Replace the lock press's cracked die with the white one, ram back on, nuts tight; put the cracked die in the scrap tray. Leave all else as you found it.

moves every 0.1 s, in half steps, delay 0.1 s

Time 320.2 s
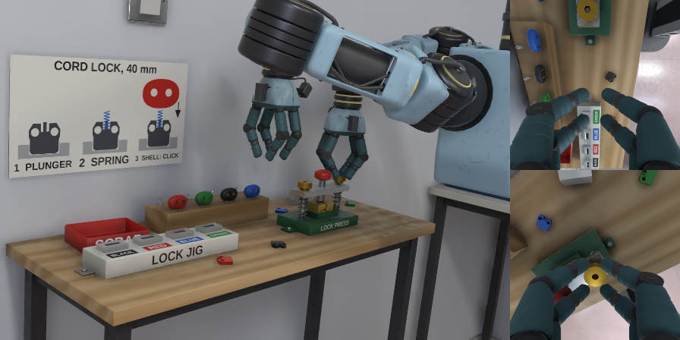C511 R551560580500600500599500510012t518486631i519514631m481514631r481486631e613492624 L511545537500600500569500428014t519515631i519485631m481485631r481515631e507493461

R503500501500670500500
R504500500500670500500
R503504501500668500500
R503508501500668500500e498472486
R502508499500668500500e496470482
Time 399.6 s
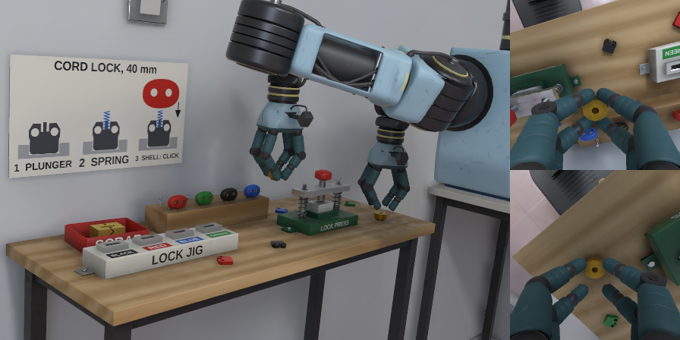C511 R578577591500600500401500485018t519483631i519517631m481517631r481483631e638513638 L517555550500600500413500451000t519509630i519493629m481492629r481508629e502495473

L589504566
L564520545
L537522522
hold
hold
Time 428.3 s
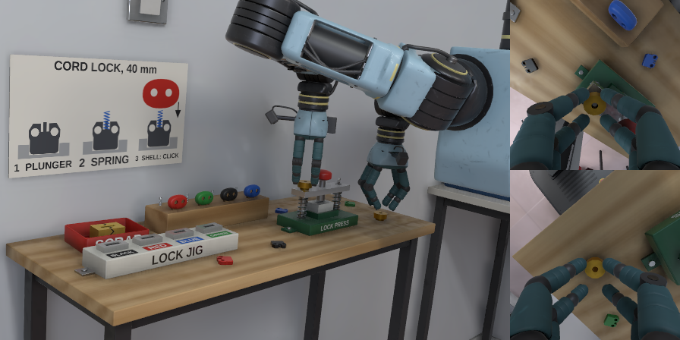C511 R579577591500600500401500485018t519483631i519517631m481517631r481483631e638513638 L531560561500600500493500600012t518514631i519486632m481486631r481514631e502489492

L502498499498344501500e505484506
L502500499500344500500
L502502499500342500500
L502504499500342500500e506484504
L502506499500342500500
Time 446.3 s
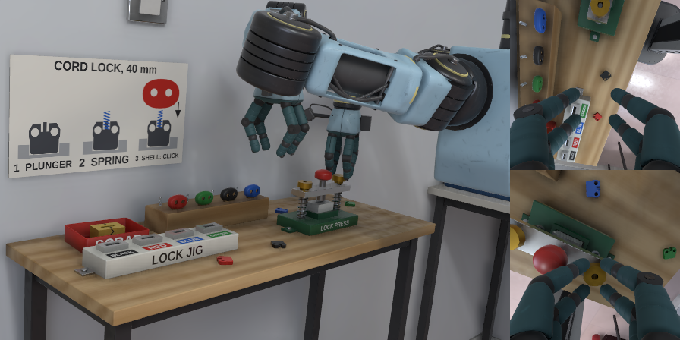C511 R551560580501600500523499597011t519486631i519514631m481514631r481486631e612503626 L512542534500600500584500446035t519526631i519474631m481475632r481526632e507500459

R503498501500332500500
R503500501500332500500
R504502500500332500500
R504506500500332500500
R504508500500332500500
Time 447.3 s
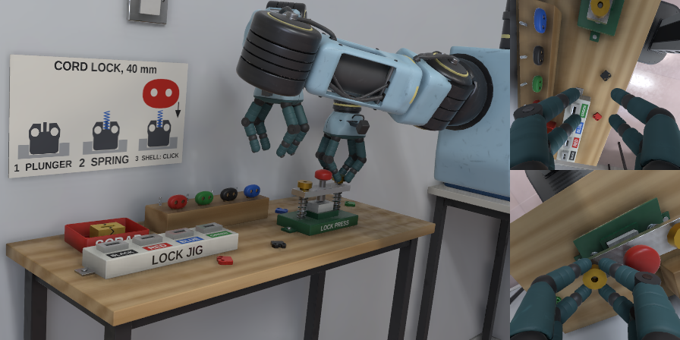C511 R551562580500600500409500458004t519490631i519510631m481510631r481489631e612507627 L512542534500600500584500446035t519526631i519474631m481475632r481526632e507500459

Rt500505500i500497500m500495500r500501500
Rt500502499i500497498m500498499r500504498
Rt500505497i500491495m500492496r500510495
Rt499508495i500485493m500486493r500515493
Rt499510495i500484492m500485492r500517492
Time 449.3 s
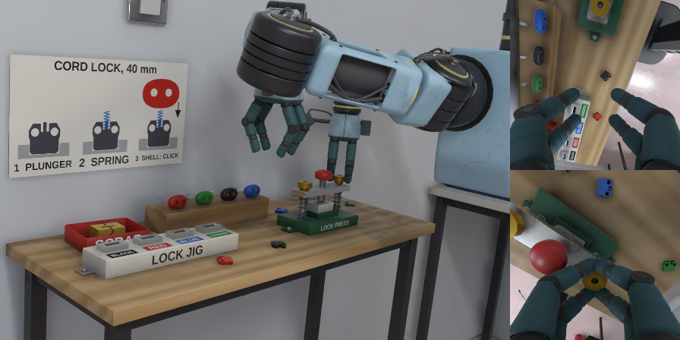C511 R551562580500600500529500596000t519496629i519505630m481505630r481495630e612505627 L512542534500600500584500446035t519526631i519474631m481475632r481526632e507500459

R502498499500670500500
R502498499500668500500
R502498499500668500500
R502498499500668500500
R502498499500668500500
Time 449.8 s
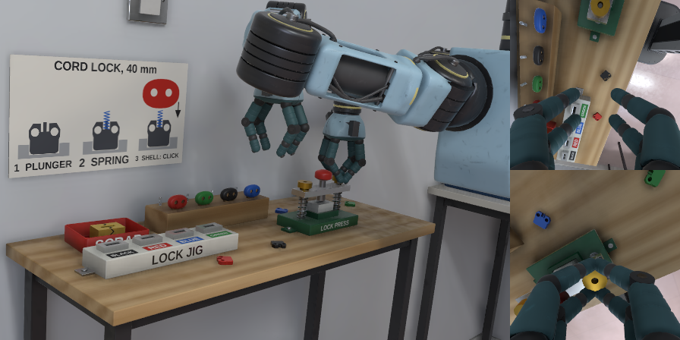C511 R551562580500600500599500515000t519496629i519505630m481505630r481495630e612504627 L512542534500600500584500446035t519526631i519474631m481475632r481526632e507500459

R502498499500668500500
R502498499500668500500e499486498
R502498499500670500500
R503498501500670500500
R503498501500670500500
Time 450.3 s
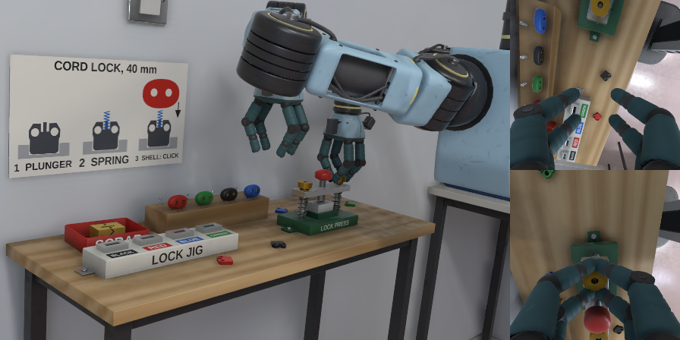C511 R551562580500600500547500412000t519496630i519505630m481505630r481495630e612501626 L512542534500600500584500446035t519526631i519474631m481475632r481526632e507500459

R503498501500668500500
R503498501500660500500
R503498501500618500500t499503498i500492496m500492496r500508496
R503496501500570500500t499496500i500501499m500502499r500498499
Rt499491501i500508501m500508501r500492501
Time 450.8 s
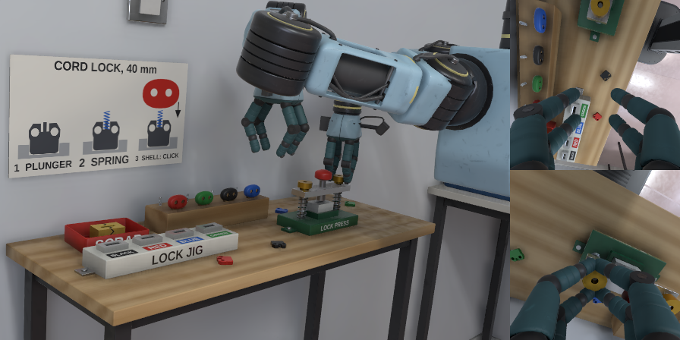C511 R551562580500600500456500410000t519495630i519505630m481505630r481495630e612500626 L512542534500600500584500446035t519526631i519474631m481475632r481526632e507500459

Rt499491501i500509501m500509501r500491501
Rt500492502i500509502m500509502r500491502
Rt500496501i500507501
Rt500500501i500503500m500501500r500499500
Rt500501500i500499500m500499500
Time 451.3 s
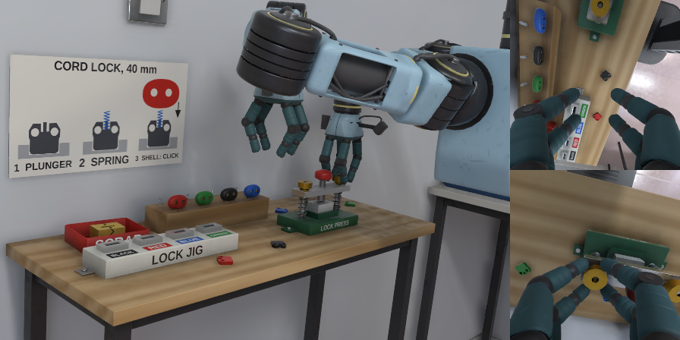C511 R551562580500600500444500417014t519484631i519515631m481515631r481485631e612500626 L512542534500600500584500446035t519526631i519474631m481475632r481526632e507500459

R504498498500492500500
R504494498500450500500r500501500
R504488498500402500500t500501500
R502488499500364500500
R503488501500344500500
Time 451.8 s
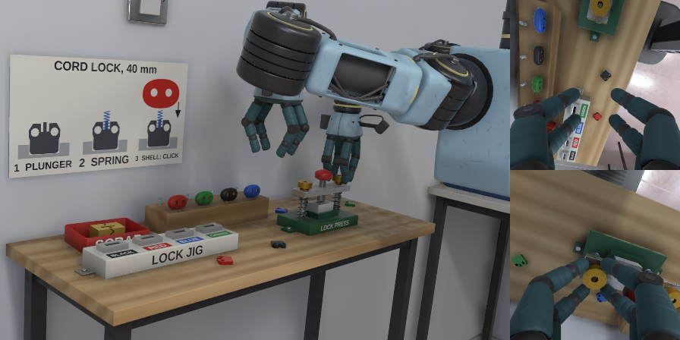C511 R551561580500600500462500408012t518486631i519514631m481514631r481486631e612500626 L512542534500600500584500446035t519526631i519474631m481475632r481526632e507500459

R502492499500336500500
R503494501500332500500
R504498500500332500500
R503498501500332500500
R502498499500332500500
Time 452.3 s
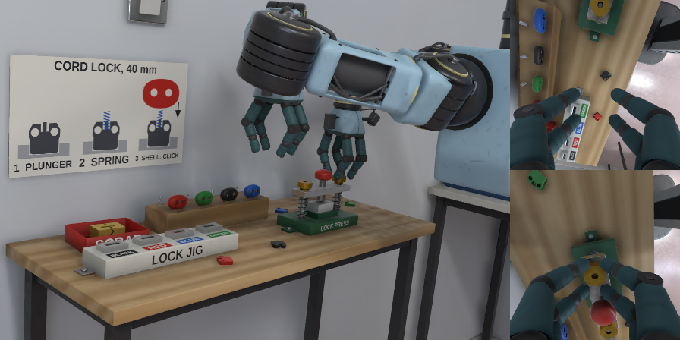C511 R551560580500600500563500422012t518486631i519514631m481514631r481486631e612502626 L512542534500600500584500446035t519526631i519474631m481475632r481526632e507500459

R502498499500332500500
R504500498500332500500
R504500498500332500500e500502500
R503500501500332500500
R503498501499330503500
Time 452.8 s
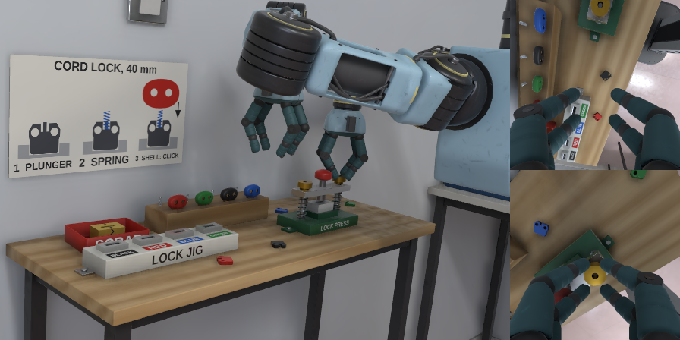C511 R551560580501600500598499522012t518486631i519514631m481514631r481486631e612503626 L512542534500600500584500446035t519526631i519474631m481475632r481526632e507500459

R503498501498330501500
R503498501498332501500
R503500501500332500500
R503500501501332502500
R504500498500332500500
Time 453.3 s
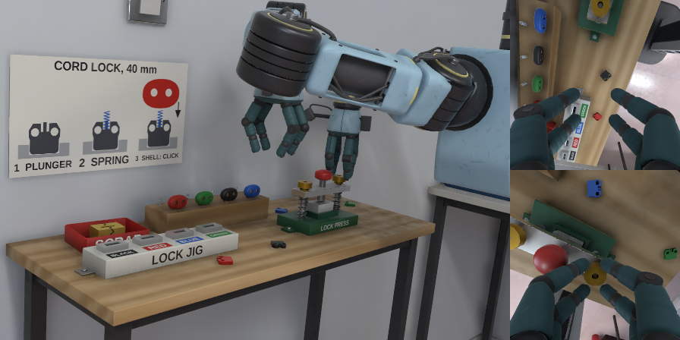C511 R551560580500600500522500597012t518486631i519514631m481514631r481486631e612505627 L512542534500600500584500446035t519526631i519474631m481475632r481526632e507500459

R504500498500332500500
R504500498500332500500
R502500499500332500500
R503504501500330500500
R503508501500330500500
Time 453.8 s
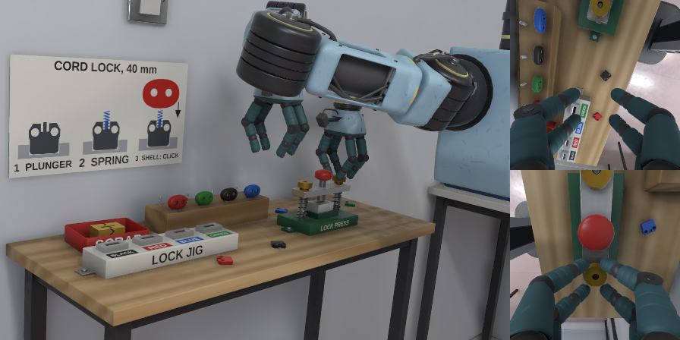C511 R551560580500600500422500563012t518486631i519514631m481514631r481486631e612506627 L512542534500600500584500446035t519526631i519474631m481475632r481526632e507500459

R503510501500330500500
R503510501500340500500t500506500i500495500m500495500r500505500
R502506499500382500500
R502504499500430500500t500506500i500495500m500495500r500505500
R502502499t500506500i500494500m500495500r500505500
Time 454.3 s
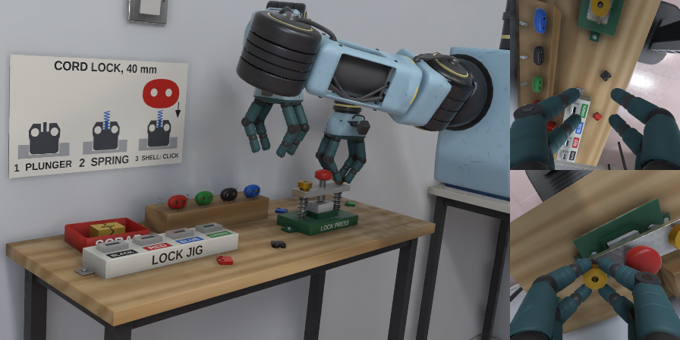C511 R551562580500600500410500457003t519491632i519510631m481510631r481489631e612508627 L512542534500600500584500446035t519526631i519474631m481475632r481526632e507500459

Ri500499500m500495500r500501500
Rt500502499i500498499m500496499r500502499
Rt500505497i500492497m500493497r500508497
Rt499509495i500486494m500488494r500514494
Rt499512494i500483491m500484491r500518491
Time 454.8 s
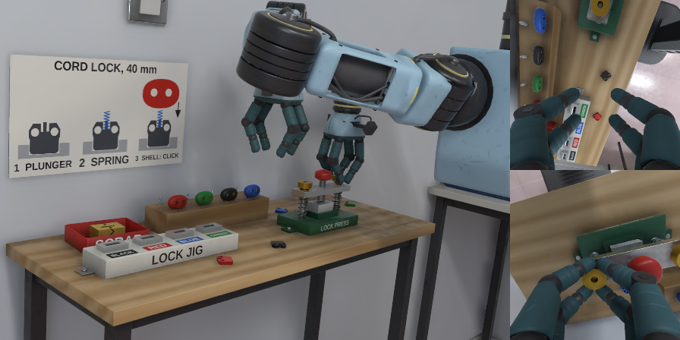C511 R551562580500600500414500450000t519493632i519509631m481508631r481490632e612508627 L512542534500600500584500446035t519526631i519474631m481475632r481526632e507500459

R504500500500508500500
R504500498500550500500m500487493
R504500498500598500500
R504500500500638500500i500486493e500494500
R504500500500656500500
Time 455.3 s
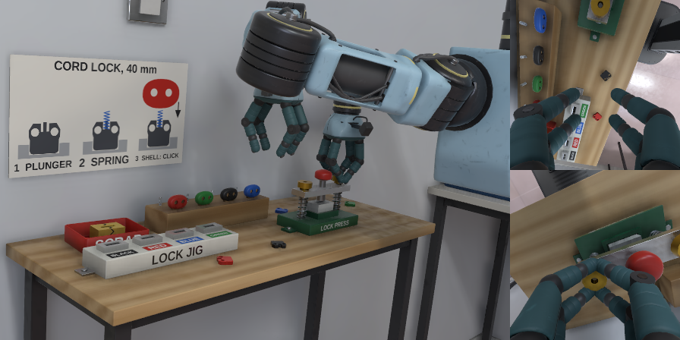C511 R551562580500600500405500468000t519497630i519505630m481506630r481493630e612508627 L512542534500600500584500446035t519526631i519474631m481475632r481526632e507500459

R504500500500664500500
R504500500501668502500
R504500498501668502500
R504500498501668502500
R504500498498668501500
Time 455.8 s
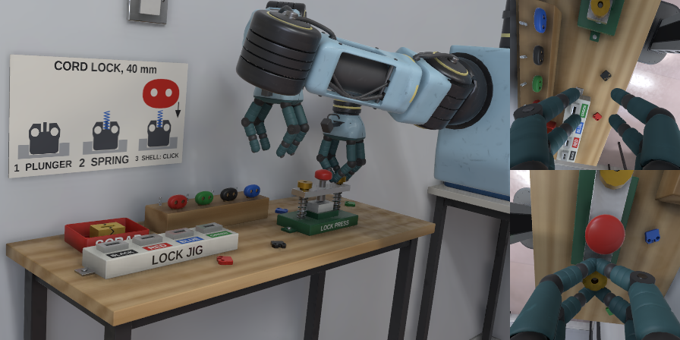C511 R551562580500600501434500575000t519498629i519505630m481506630r481494630e612507627 L512542534500600500584500446035t519526631i519474631m481475632r481526632e507499459

R504500498498670501500
R504500498498670501500e499490498
R504500498500670500500
R504500498500668500500
R504500498500668500500
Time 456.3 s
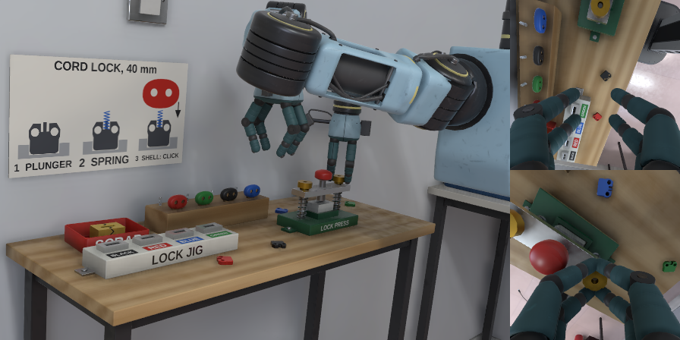C511 R551562580500600500529500596000t519498629i519505630m481506630r481494630e612506627 L512542534500600500584500446035t519526631i519474631m481475632r481526632e507500459

R504500498500668500500
R504500498500668500500
R502500499500668500500
R502500499500668500500
R502500499500670500500
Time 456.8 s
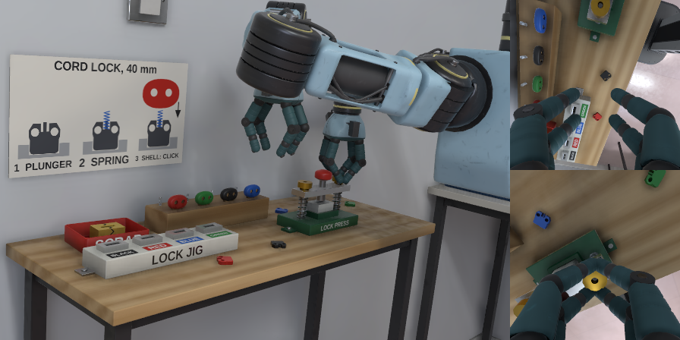C511 R551562580500600500599500516000t519498629i519505630m481506630r481494630e612505627 L512542534500600500584500446035t519526631i519474631m481475632r481526632e507500459

R502500499500670500500
R502500499500670500500
R502500499500668500500
R502500499500668500500
R502500499500668500500
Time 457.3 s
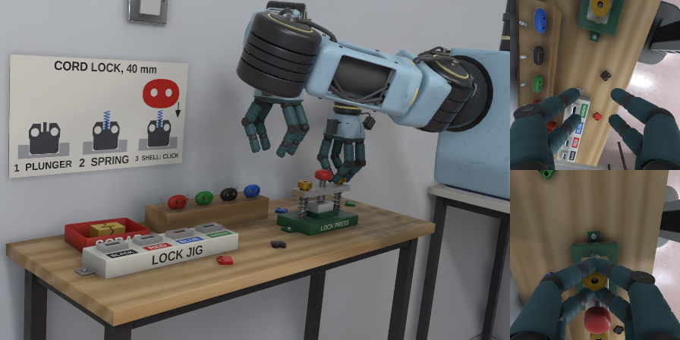C511 R551562580500600500557500418000t519498629i519505630m481506630r481494630e612504627 L512542534500600500584500446035t519526631i519474631m481475632r481526632e507500459

R502500499500670500500
R503500501500662500500t499507496r500514493
R503498501500620500500t499503498i500492496m500492496r500509495
R503496501t499495500i500501499m500501499r500500499
Rt499489502i500508501m500507501r500493501
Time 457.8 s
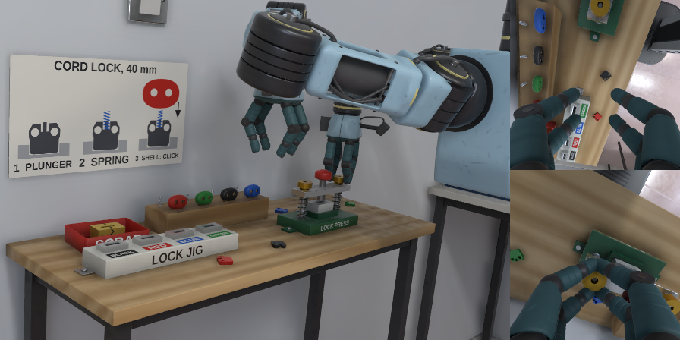C511 R551562580500600500451500413000t520497629i519505630m481506630r481493630e612502626 L512542534500600500584500446035t519526631i519474631m481475632r481526632e507500459

Rt499489501i500509501m500508501r500492501
R504496500500504500500t499491501i500509501m500508501r500492501
Ri500507501m500506501
Rt500499500i500502500m500502500r500499500
R502500499t500501500i500499500m500499500r500501500
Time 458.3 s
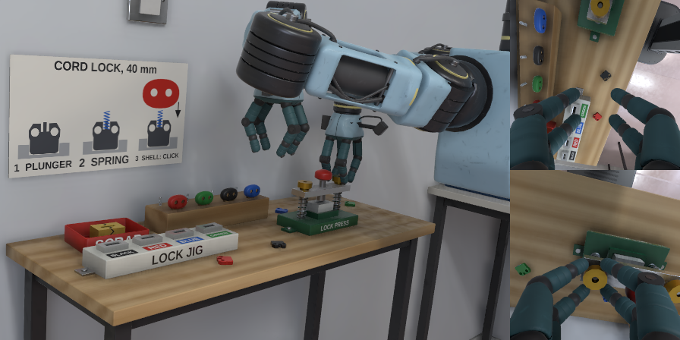C511 R551562580500600500444500417014t518485631i519515631m481515631r481485631e612502626 L512542534500600500584500446035t519526631i519474631m481475632r481526632e507500459

R502500499500492500500
R503494501500450500500
R503490501500402500500
R503486501500362500500
R502488499500344500500
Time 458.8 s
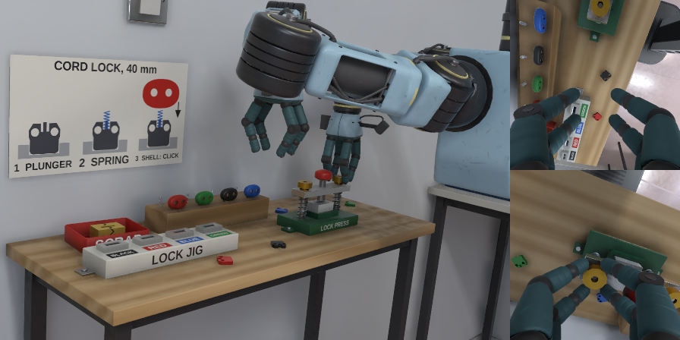C511 R551561580500600500470500405013t518485631i519514631m481514631r481486631e612502626 L512542534500600500584500446035t519526631i519474631m481475632r481526632e507500459

R502490499500336500500
R502494499500332500500
R503498501500332500500
R504500500500332500500
R504500498500332500500
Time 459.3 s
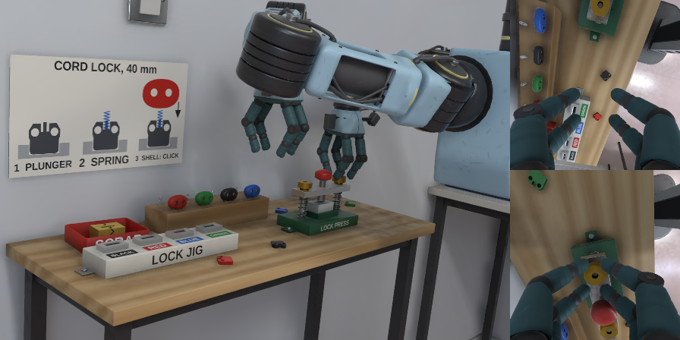C511 R551560580500600500563500422012t518485631i519514631m481514631r481486631e612504626 L512542534500600500584500446035t519526631i519474631m481475632r481526632e507500459

R504498498500332500500
R502498499500330500500
R503500501500330500500
R503500501500332500500
R503500501500332500500e500498500
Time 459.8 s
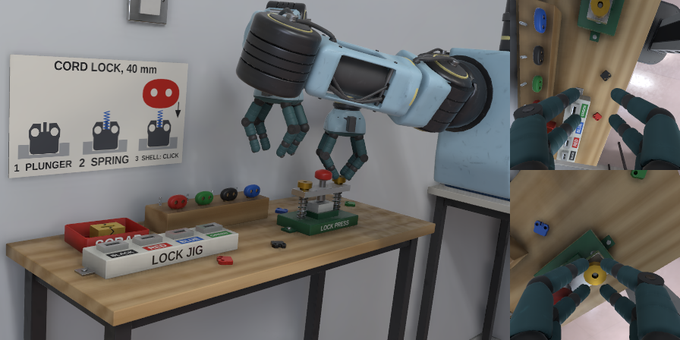C511 R551560580500600500597499522012t518485631i519514631m481514631r481486631e612505626 L512542534500600500584500446035t519526631i519474631m481475632r481526632e507500459

R502498499498332501500
R502498499498332501500
R504498498498332501500
R504500500500332500500
R503500501500330500500
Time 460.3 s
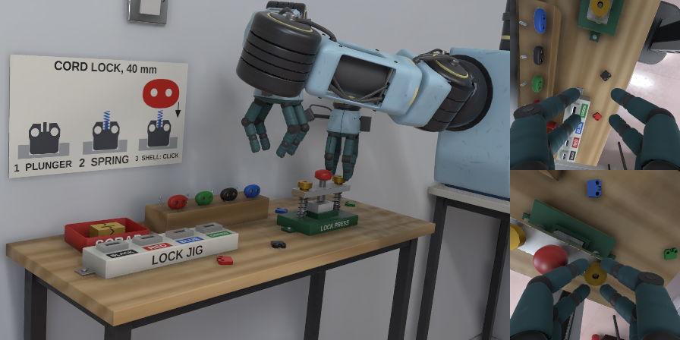C511 R551560580500600500522500597012t518485631i519514631m481514631r481486631e612506627 L512542534500600500584500446035t519526631i519474631m481475632r481526632e507500459

R503500501500330500500
R503500501500332500500
R503502501500332500500
R503504501500332500500
R503508501500332500500
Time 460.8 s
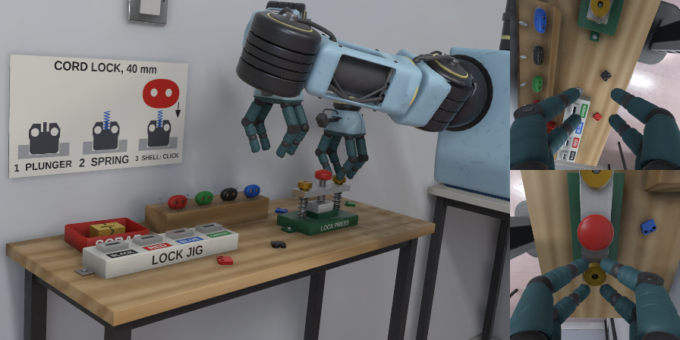C511 R551560580500600500422500563012t518485631i519514631m481514631r481486631e612507627 L512542534500600500584500446035t519526631i519474631m481475632r481526632e507500459

R504508498500332500500
R504508498500340500500t500504500i500496500m500496500r500505500
R502506499500380500500
R502506499t500504500i500496500m500496500r500505500
R502504499500468500500t500499500i500496500m500496500r500505500
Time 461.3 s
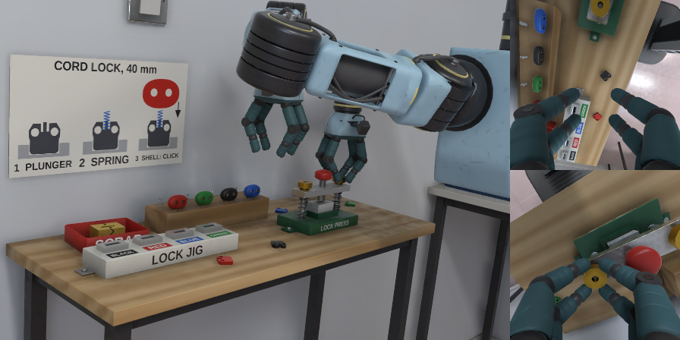C511 R551562580500600500407500462007t518488631i519511631m481511631r481489631e612509627 L512542534500600500584500446035t519526631i519474631m481475632r481526632e507500459

Ri500496500m500501500r500500499
Rt500503499i500497499m500497499r500505498
Rt500508497i500492496m500491496r500511495
Rt500512495i500486493m500485493r500517492
Rt500510496i500486493m500485493
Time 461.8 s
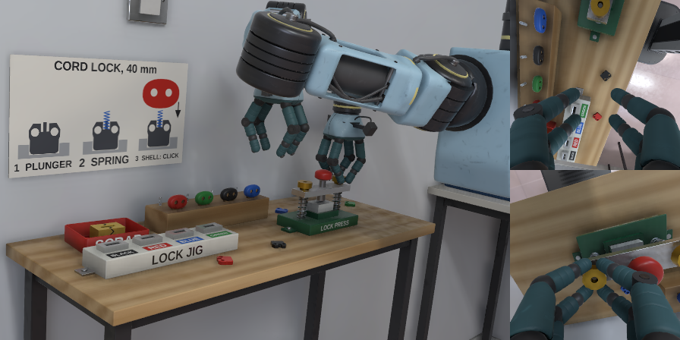C511 R551562580500600500414500450003t519489630i519509631m481509631r481490631e612509627 L512542534500600500584500446035t519526631i519474631m481475632r481526632e507500459

R503500501500508500500
R504498500500550500500t500504499i500490496m500491496r500511495
R504498500500598500500t499502499i500493496m500493497r500509496
R504498500500638500500t499503499i500492497r500509496
R504498500500656500500t499504498i500491496m500491496r500510495
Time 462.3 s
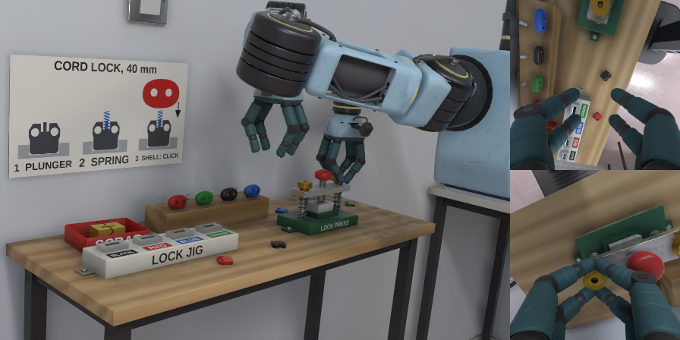C511 R551562580500600500403500477000t519493629i519506630m481506630r481494630e612509627 L512542534500600500584500446035t519526631i519474631m481475632r481526632e507500459

R504498498500664500500t500506498i500490495m500490495r500512495
R502498499501668502500i500488494m500488494r500513494
R502498499501668502500t500507497m500487494r500514493e500492500
R502498499501668502500i500487494
R502498499500668500500
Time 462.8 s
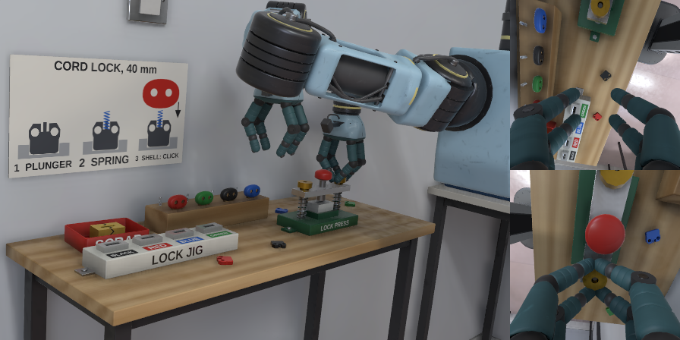C511 R551562580500600500434500575000t519494629i519506630m481506630r481494630e612508627 L512542534500600500584500446035t519526631i519474631m481475632r481526632e507500459

R502498499500670500500
R502498499501670502500
R502498499501670502500
R502498499501668502500
R502498499500668500500
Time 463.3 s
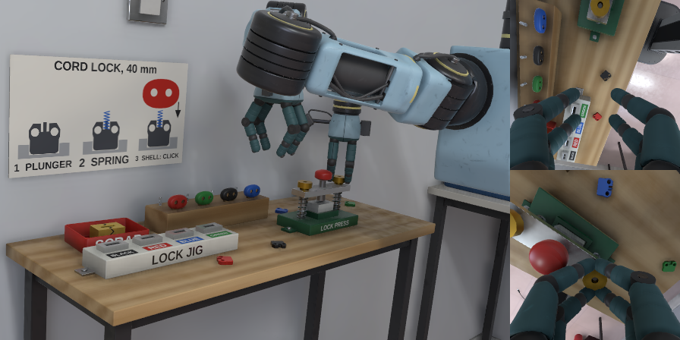C511 R551562580500600500529500596000t519494629i519506630m481506630r481494630e612508627 L512542534500600500584500446035t519526631i519474631m481475632r481526632e507500459

R502498499500668500500
R502500499500668500500
R502500499500670500500
R502498499501670502500
R503498501500670500500e500494500
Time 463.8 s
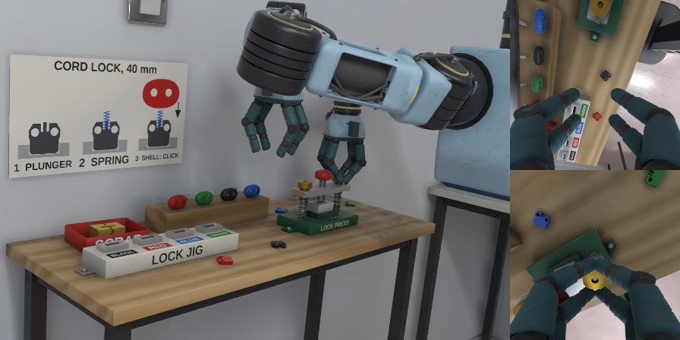C511 R551563580500600500599500516000t519494629i519506630m481506630r481494630e612508627 L512542534500600500584500446035t519526631i519474631m481475632r481526632e507500459

R503498501500668500500
R503500501500668500500
R502500499500668500500
R502498499500668500500
R503498501500668500500
